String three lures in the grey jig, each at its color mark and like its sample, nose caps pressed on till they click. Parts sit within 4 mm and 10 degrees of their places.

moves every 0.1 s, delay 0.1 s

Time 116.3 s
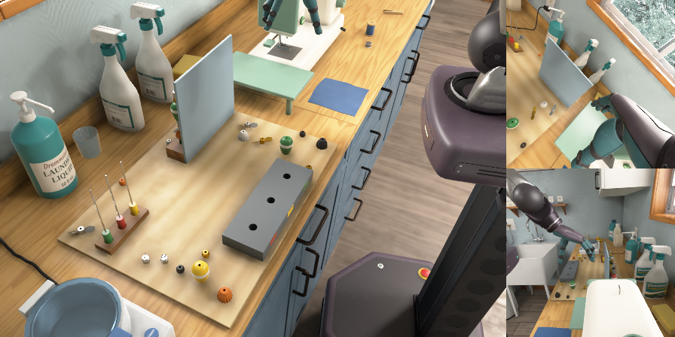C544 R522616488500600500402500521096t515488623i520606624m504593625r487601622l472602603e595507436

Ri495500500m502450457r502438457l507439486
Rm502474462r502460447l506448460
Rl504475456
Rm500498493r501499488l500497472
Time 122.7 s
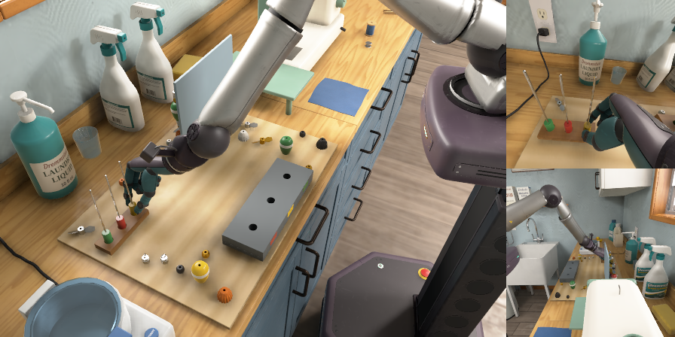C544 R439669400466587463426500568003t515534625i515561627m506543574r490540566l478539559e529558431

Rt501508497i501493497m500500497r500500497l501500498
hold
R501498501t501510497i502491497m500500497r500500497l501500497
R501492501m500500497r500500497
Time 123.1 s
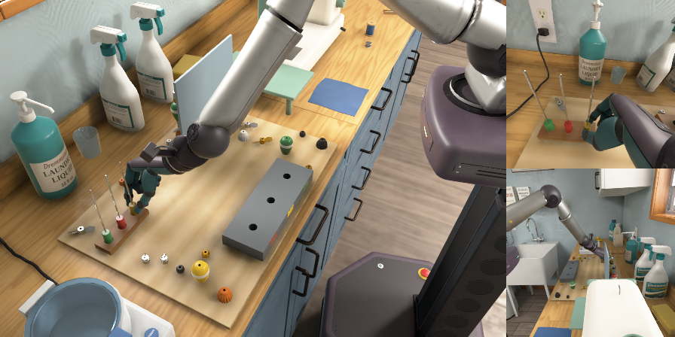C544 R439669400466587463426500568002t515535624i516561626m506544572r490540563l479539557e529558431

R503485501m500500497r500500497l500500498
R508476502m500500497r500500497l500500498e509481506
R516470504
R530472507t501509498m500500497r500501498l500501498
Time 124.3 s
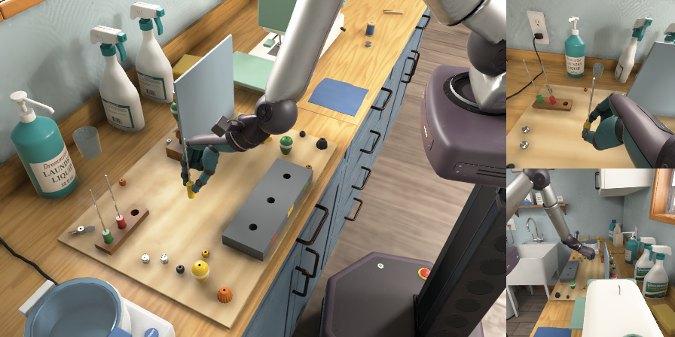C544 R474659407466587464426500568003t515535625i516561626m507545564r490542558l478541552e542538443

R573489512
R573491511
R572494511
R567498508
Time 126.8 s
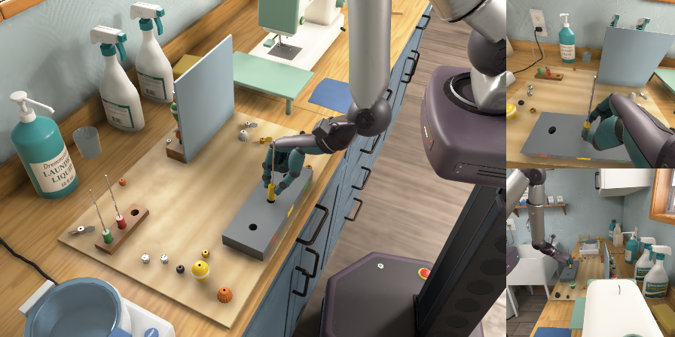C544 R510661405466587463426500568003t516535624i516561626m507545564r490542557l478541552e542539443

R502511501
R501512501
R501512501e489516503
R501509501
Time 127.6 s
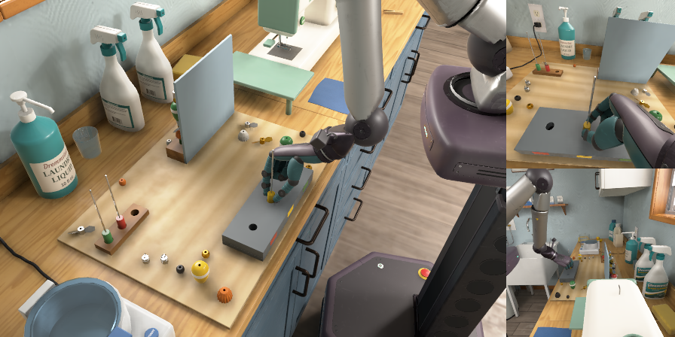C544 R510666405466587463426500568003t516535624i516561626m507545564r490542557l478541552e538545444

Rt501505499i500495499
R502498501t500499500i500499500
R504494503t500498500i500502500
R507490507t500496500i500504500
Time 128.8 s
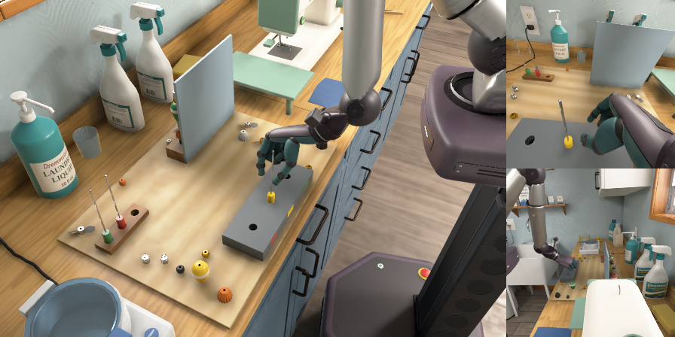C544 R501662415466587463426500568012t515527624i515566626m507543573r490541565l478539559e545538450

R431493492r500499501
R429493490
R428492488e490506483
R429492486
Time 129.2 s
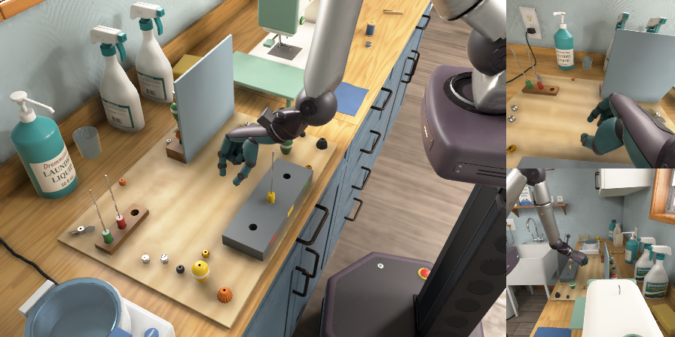C544 R479661412466587463426500568012t515527624i515566626m507543574r490540566l478539559e543538446

R429492484
R430492483
R431491479
R434492475
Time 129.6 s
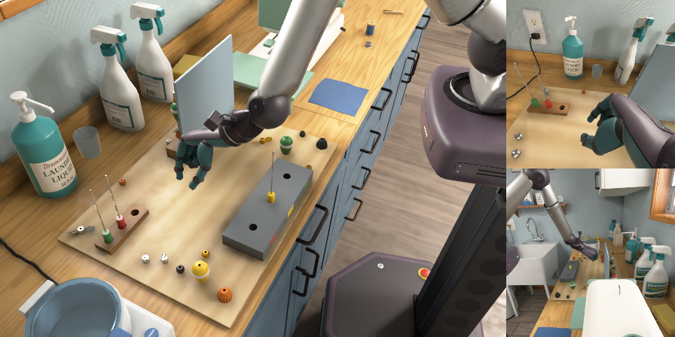C544 R458659407467587463426500568012t515527624i515566626m507543574r490540566l478539559e539542438

R439494471
R447498468
R460502473
R474506480
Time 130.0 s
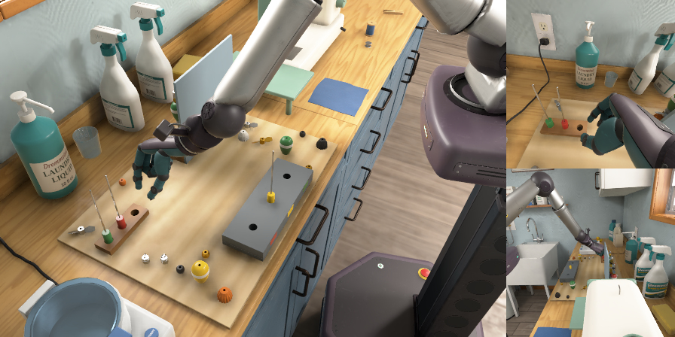C544 R443658398467587463426500567012t515527624i515566626m507543574r490540566l478539559e534548427

R487506489
R495504495
hold
hold
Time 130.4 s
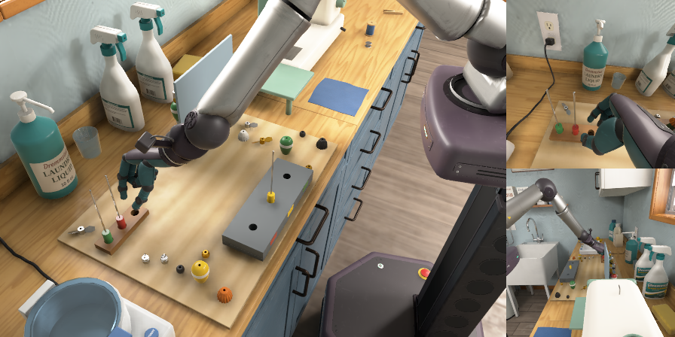C544 R439660396466587463426500568012t515527624i515566626m507543574r490540566l478539559e532551425

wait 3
R498503498
R494508495
R491515491
R489520489500499500500
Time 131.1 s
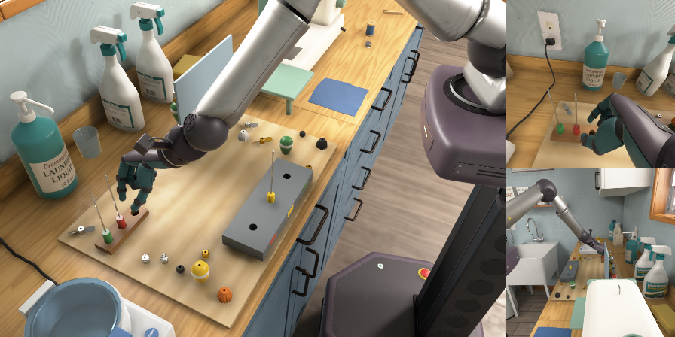C544 R438662394466587463426500568012t515527624i515566626m507543574r490540566l478539559e531554424

R490520489
R492518491
R496512494
hold
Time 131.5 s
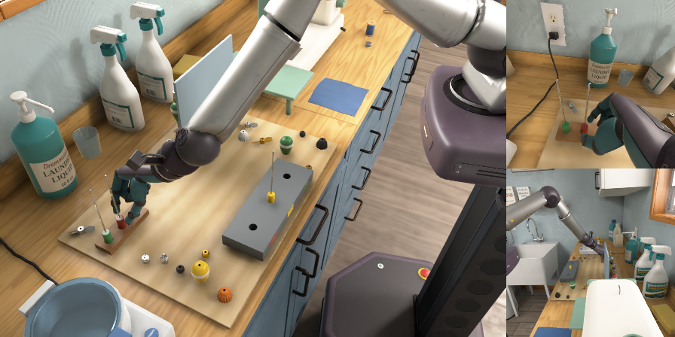C544 R435668391467587463426500567012t515527624i515566626m507543574r490540566l478539559e528560422

hold
hold
hold
Rt500505500i500493500
R501499501
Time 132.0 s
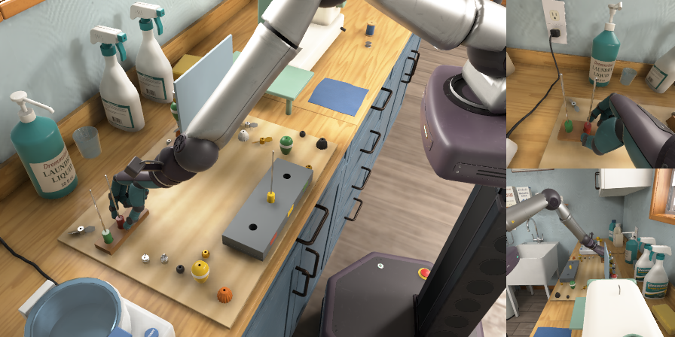C544 R434669391467587463426500567010t515528624i515565626m507543574r490540566l478539559e528561421

Rt500505500i501493500
Rt500505500i501493500
Rt500502499i501496499
Rt500506498i501492497m500500499r500501498l501500499
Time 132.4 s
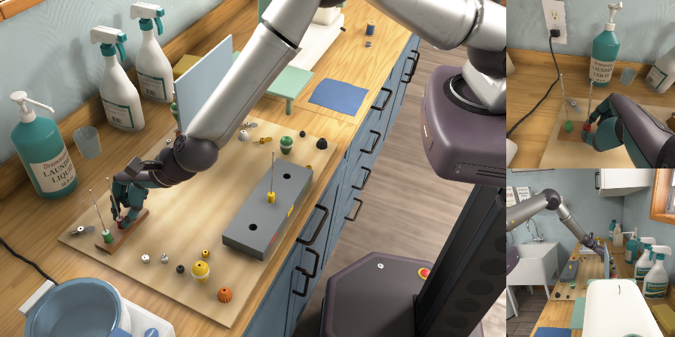C544 R434669391467587463426500567004t515531625i516559626m507543574r490540566l478539559e528561421

R501496500t501508497i501492496m500500497r500500497l501500497
R502489500t501510497i501491497r500500497
R505480500500501500500t501509498m500500497r500500497l500500498
R511470500500502500500t501508498m500500497r500500497l500500498
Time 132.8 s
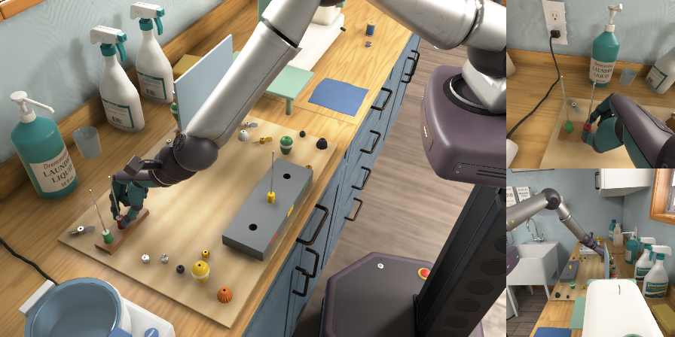C544 R435666390466587463426500567003t515532624i516558626m507544570r490540562l479539556e528559421

R523469497500504500500m500500497l500501498
R538474495500507500500m500500497r500501497l501501498
R553484491500510500500
R564493490500512500500m500500497l500501498
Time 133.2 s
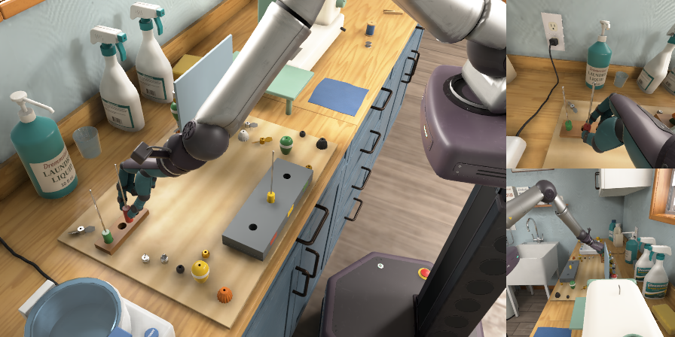C544 R443659389464587465430500571004t515532624i516558626m507544567r490541559l479540554e533550420

R570497488500513500500
R574497487500514500500m500501498r500501499
R575494486500514500500
R575490485500514500500
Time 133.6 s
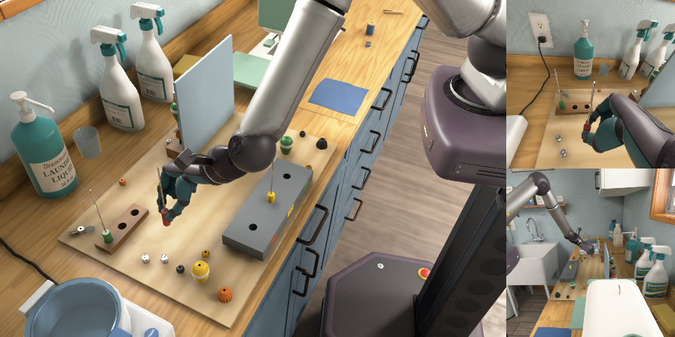C544 R467658385459587471442500582004t515532624i516558626m507545565r490542558l478541552e539542415

R575488487500514500500
R575487490500514500500
R575490498500515500500
R574495506500515500500
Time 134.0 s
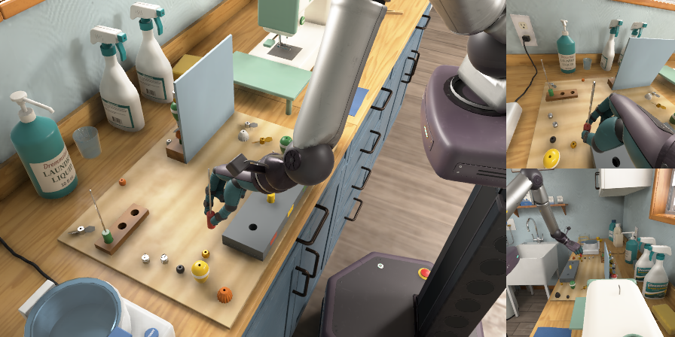C544 R486654382456586476453500588004t515532624i516558626m507545565r490542558l478541552e545535410

R569501515500515499500
R559506521500513499500e505497495
R544509521500511499500
R526511516
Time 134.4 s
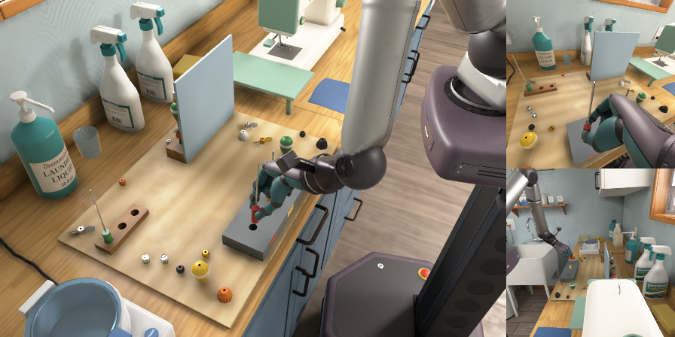C544 R505655387453586482466501594004t515532624i516558626m507545565r490542558l478541552e548533408

R512509509501504500500
R505506504
hold
R502500501500501500500
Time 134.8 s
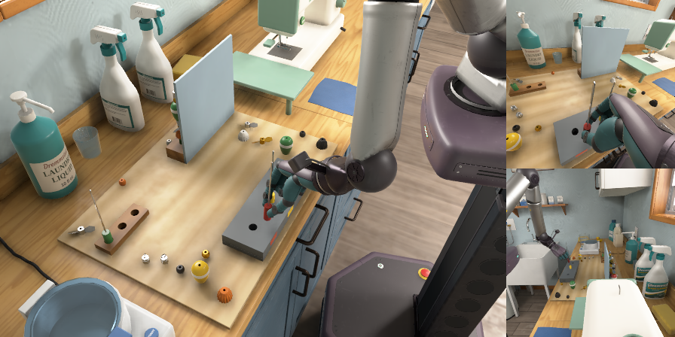C544 R508658389452587485469500595004t515532624i516558626m507545565r490542558l478541552e547535407

hold
R501499501
hold
hold
R496501499499500500500
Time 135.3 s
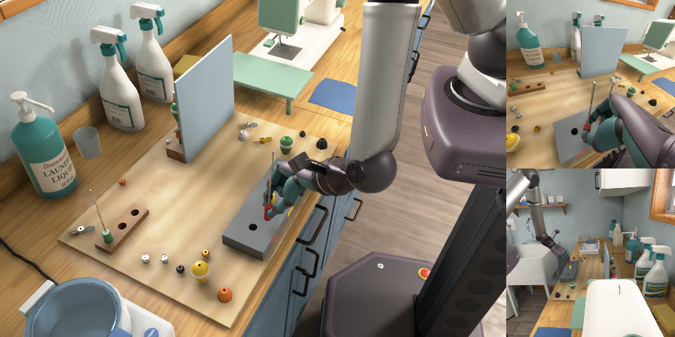C544 R508658389452587485470500595004t515532624i516558626m507545565r490542558l478541552e547535407

R491502498
R486503497498500499500
R484503496
R484503496498500498500
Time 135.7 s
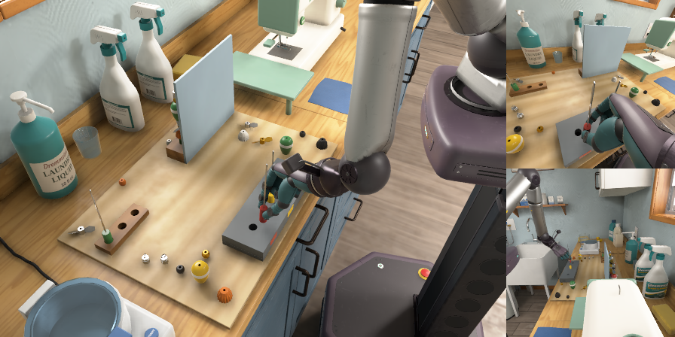C544 R504659388453587484470502595004t515532624i516558626m507545565r490542558l478541552e546536408

R487503497
R491504499
R496505500
R499506500
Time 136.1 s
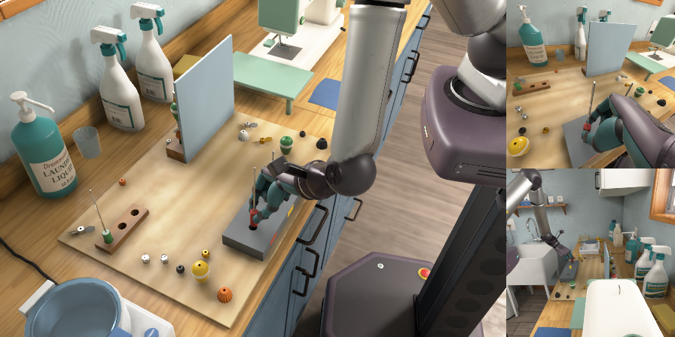C544 R500660387454587483470503595004t515532624i516558626m507545565r490542558l478541552e544537408

R501507500
R501509500
R501511501
R501512501
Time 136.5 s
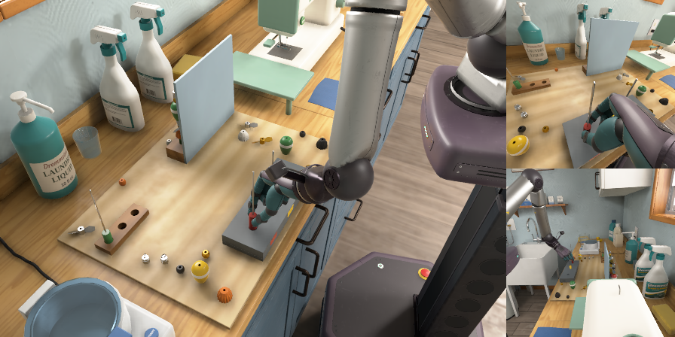C544 R500663387454587483470503595004t515532624i516558626m507545565r490542558l478541552e543540407

R501512501
R502509501
hold
hold
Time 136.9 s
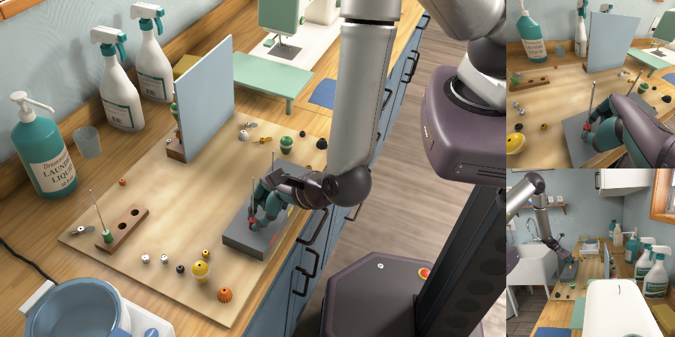C544 R500666387454587483470503595004t515532624i516558626m507545565r490542558l478541552e541542406

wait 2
Rt501504499i501496499
R502497501t499500500i500499500
R504492501t500498500i500502500
R508485500t500496500i499504500
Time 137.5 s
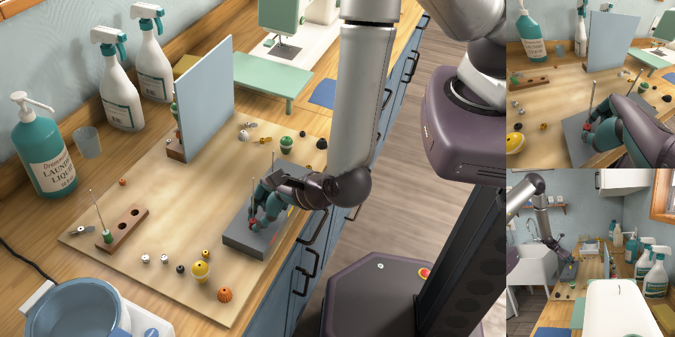C544 R501666387454587483470503595006t515531624i516559626m507545565r490542558l478541552e541542406

R518473497t500494500i499508499m500500502r500500502l500500502
R527462493500501500500t500496500i499506499m500499505r500499504l500500503
R534453487500502501500t500499500m499500504l500498505
R534451481500503501500t500502500m499499506r500500503
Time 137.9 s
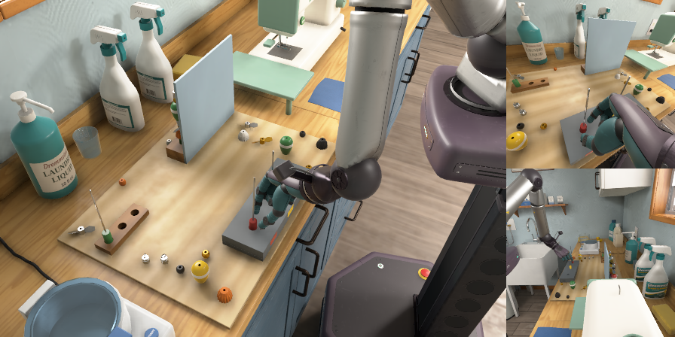C544 R505658386454587483470503595014t515526624i515566625m507544568r490541561l478541555e547534407

R520457474500504501500m500499505r500500503l501499503
R501466467501504500500i500499500
R477479462501504500500r500500502l500500502
R459490459501504500500m500501501r500500502
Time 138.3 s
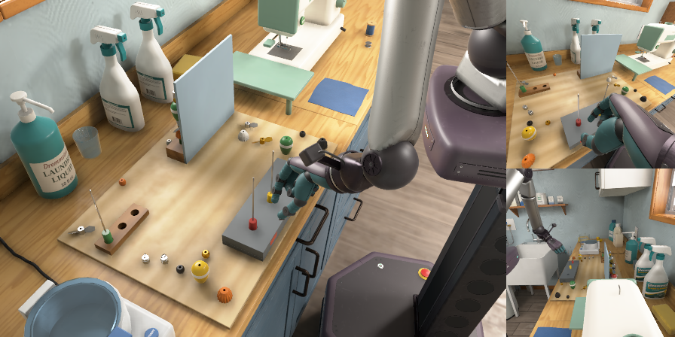C544 R511646378453587485474502596012t515528625i515566625m507543573r490541564l479539558e553529406

R445500463
R436506469500503501500r500499501
R431509480500503501500
R429511490500504501500l501500500
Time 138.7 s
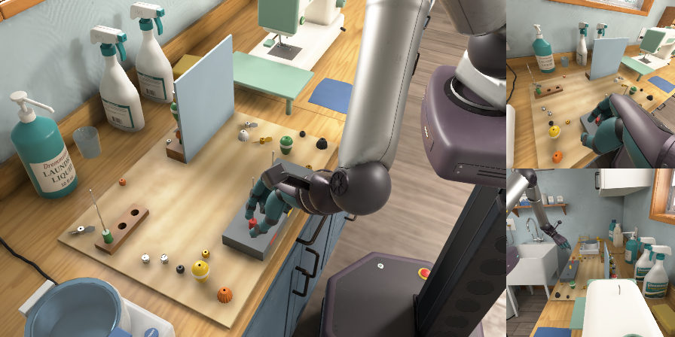C544 R492646366452587488478502597012t515528625i515566625m507544574r490540566l478539560e546538402

R428512502500504501500
R428513512500504501500
R430513521500503501500
R431513528500503501500
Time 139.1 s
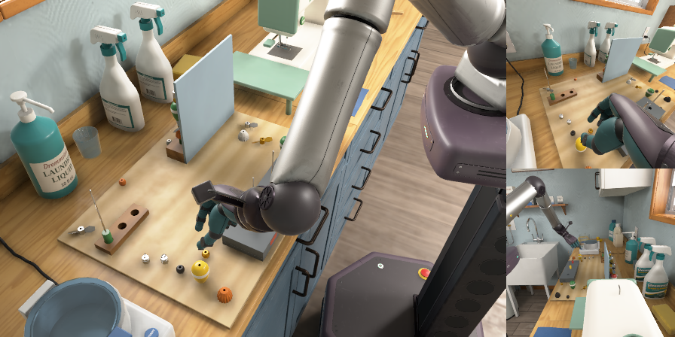C544 R472649366452587490482501598012t515528625i515566625m507544574r490540566l479539560e538548401

R433513533501503501500
R436514534
R440515533501502502500
R446517529500502502500
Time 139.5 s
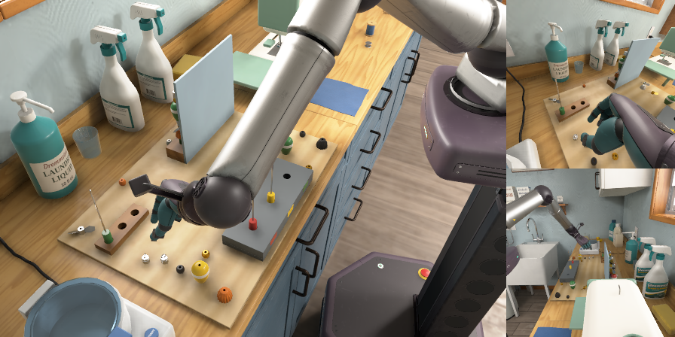C544 R449654376451587492485500599012t515528625i515566625m507544574r490540566l479539560e531559404

R457517521
R470516513500501501500
R483511507
hold
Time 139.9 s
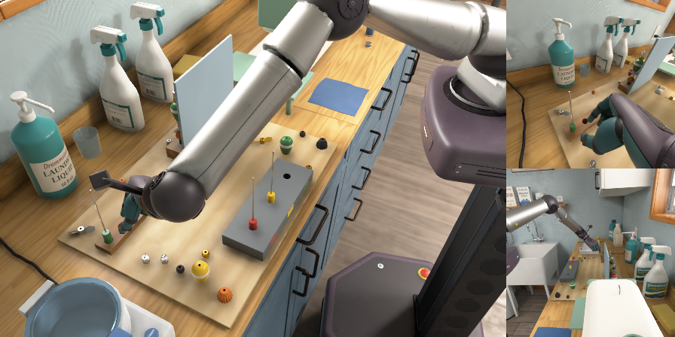C544 R438660381451587493486500599012t515528625i515566625m507544574r490540566l479539560e528569405

hold
hold
hold
hold
hold
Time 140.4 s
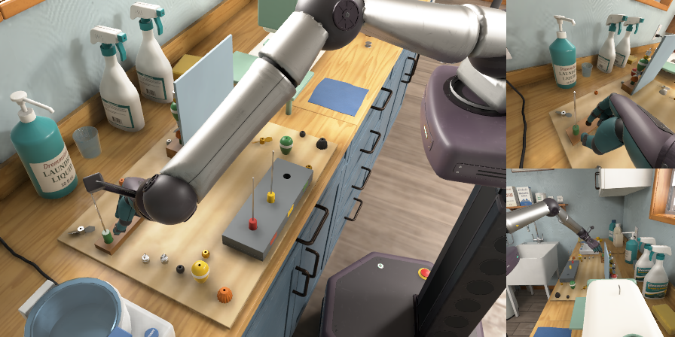C544 R437660382450587493486500599012t515528625i515566625m507544574r490540566l479539560e527570405

R497503501
R492507500
R487514500
R484519499
R485520500
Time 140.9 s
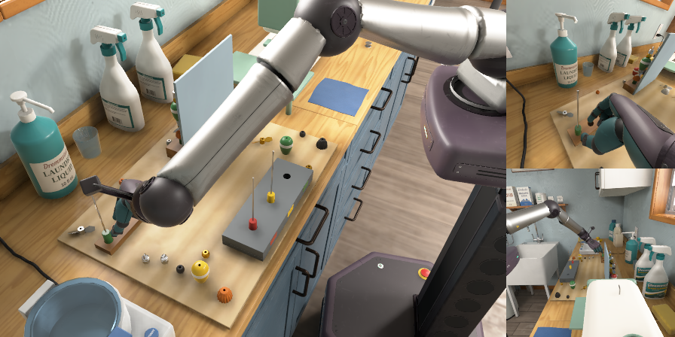C544 R434663382450587493486500599012t515528625i515566625m507544574r490540566l479539560e526576404

R488518500
R493512500
hold
hold
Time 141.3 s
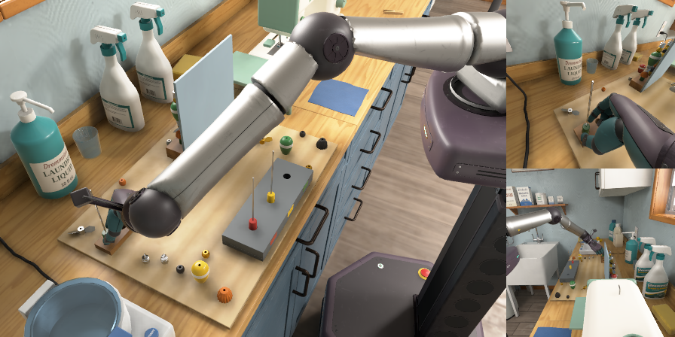C544 R430669381451587493486500599012t515528625i515566625m507544574r490540566l479539560e526583402

hold
hold
Rt500505500i500496500
hold
Rt500505500i500496500
